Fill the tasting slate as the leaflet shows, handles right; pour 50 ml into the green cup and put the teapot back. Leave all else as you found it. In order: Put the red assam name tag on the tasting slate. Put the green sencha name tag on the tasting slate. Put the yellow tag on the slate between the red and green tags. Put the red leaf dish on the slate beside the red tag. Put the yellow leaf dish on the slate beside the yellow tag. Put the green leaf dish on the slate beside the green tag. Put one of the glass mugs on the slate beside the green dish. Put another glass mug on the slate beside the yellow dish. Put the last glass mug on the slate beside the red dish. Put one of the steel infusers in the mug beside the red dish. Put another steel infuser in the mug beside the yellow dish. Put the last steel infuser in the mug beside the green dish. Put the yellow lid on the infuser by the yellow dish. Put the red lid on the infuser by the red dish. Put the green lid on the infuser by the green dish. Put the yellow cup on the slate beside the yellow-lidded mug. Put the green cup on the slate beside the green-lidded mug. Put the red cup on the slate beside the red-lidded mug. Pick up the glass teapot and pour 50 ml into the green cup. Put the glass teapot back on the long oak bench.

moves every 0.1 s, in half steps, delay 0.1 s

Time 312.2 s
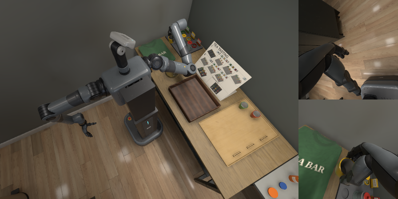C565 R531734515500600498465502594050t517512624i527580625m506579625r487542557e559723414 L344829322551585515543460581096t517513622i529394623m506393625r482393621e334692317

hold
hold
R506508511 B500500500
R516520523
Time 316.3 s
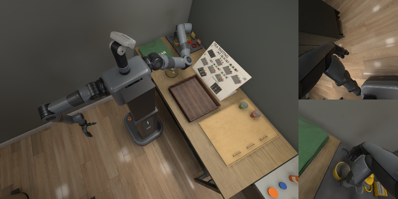C565 R549757542499600500467500594071t517503624i528590625m506590625r487540564e555723430 L344829322551585515543460581096t517513622i529394623m506393625r482393621e334693317

R457444419500512500500r500500502e520500427
R452454413500512500500
R454460416498512501500
R460466429498510501500
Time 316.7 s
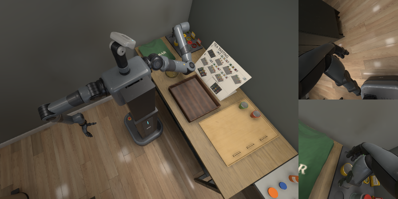C565 R539746524499600500475500597071t517502624i528590625m506590625r487540566e558725414 L344829322551585515543460581096t517513622i529394623m506393625r482393621e334693317

R470476447497508500500
R481484464
R490492482498502501500
hold
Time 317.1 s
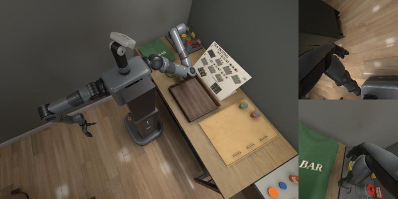C565 R534741514500600500480500598071t517502624i528590625m506590625r487540567e558725408 L344829322551585515543460581096t517513622i529394623m506393625r482393621e334693317

hold
hold
hold
B496500494
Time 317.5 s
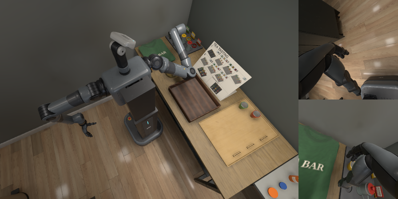C565 R534741514499600499480500598071t517502624i528590625m506590625r487540567e558725408 L344829322551585515543460581096t517513622i529394623m506393625r482393621e334693317

B489500483
B482500470
R506500495 L502498499 B475501459
R506500495 B468501449
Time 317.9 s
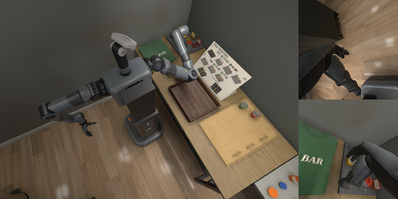C565 R545741504499600499486501599071t517502624i528590625m506590625r487540567e565725394 L344829325552585511548460578096t517513622i529394623m506393625r482393621e334693321

B462502440
R501498496 B458503434
L500500500 B454503427
B452503425
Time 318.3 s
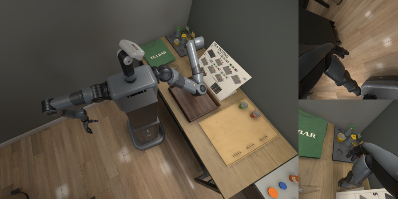C565 R578741470499600499505501600071t517502624i528590625m506590625r487540567e576725355 L346829332553585502562460568096t517513622i529394623m506393625r482393621e336693330

B451503423
R499498497 B451504422
B451504423
B454503429
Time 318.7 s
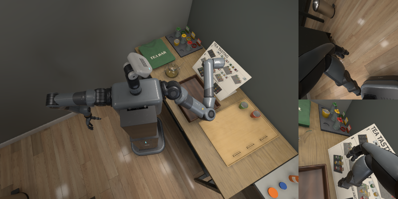C565 R608741419499600500528501596071t517502624i528590625m506590625r487540567e579725308 L350829339552585489576460552096t517513622i529394623m506393625r482393621e340693340

B458503436
B463502443
R498500506 B469502450
B475501462
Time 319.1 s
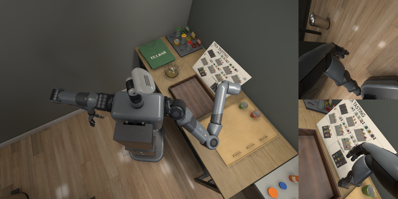C565 R623741373499600500545500589071t517502624i528590625m506590625r487540567e575725273 L355829343549585480584460537096t517513622i529394623m506393625r482393621e345693346

B482501472
R499500504 L498502500 B490501485
R499500508 L498502500
hold
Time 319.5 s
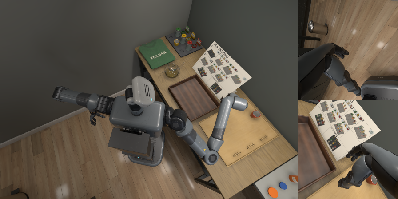C565 R626741355499600501552500586071t517502624i528590625m506590625r487540567e572725262 L357829344547585476587460530096t517513622i529394623m506393625r482393621e346693347

R499502504
hold
hold
hold
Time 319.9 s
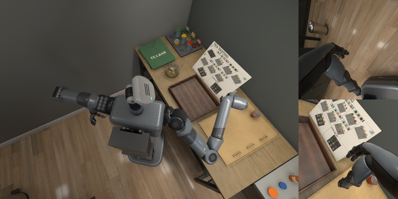C565 R626741357499600500551500586071t517502624i528590625m506590625r487540567e572725263 L357829345547585476586460531096t517513622i529394623m506393625r482393621e346693347

hold
L500500500
hold
hold
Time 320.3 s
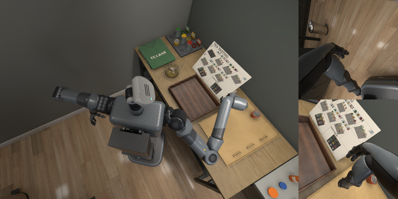C565 R626741357499600500552500586071t517502624i528590625m506590625r487540567e572725262 L357829345547585476587460531096t517513622i529394623m506393625r482393621e346693348

R518504501500502500500
R538510505
R559518510500504500500
R579522513500506498500
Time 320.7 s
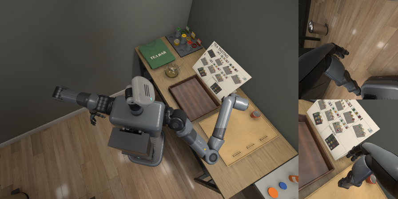C565 R632743357499600500553501585071t517502624i528590625m506590625r487540567e575725265 L357829345547585476587460530096t517513622i529394623m506393625r482393621e346693348

R595526513500508498500
R603528512500510498500
R607528513500510498500
R607528515500510498500
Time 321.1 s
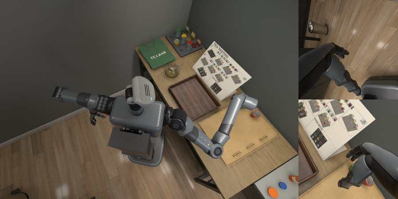C565 R652748360499600500558501581071t517502624i528590625m506590625r487540567e583723276 L357829345547585476587460531096t517513622i529394623m506393625r482393621e346693348

R603528514500508498500
R597530514501508496500
R575540511501506496500
R550548507501504496500
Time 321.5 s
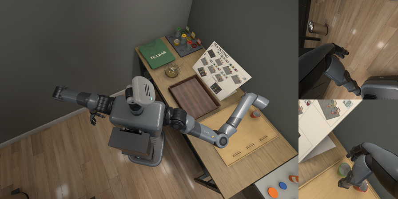C565 R674755363499600500563501578071t517502624i528590625m506590625r487540567e591719290 L357829345547585476587460531096t517513622i529394623m506393625r482393621e346693348

R524544503
R508536501500502498500
R502522500
R500508500
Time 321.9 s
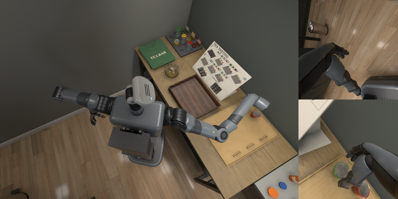C565 R678763364500600500564500577071t517502624i528590625m506590625r487540567e591721293 L357829345547585476587460531096t517513622i529394623m506393625r482393621e346693348

hold
hold
R500516500
R502534500
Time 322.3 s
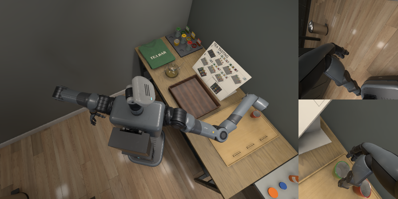C565 R678764364500600500564500577071t517502624i528590625m506590625r487540567e590722293 L357829345547585476587460531096t517513622i529394623m506393625r482393621e346693348

R502540500
R500534500
R500522500
hold
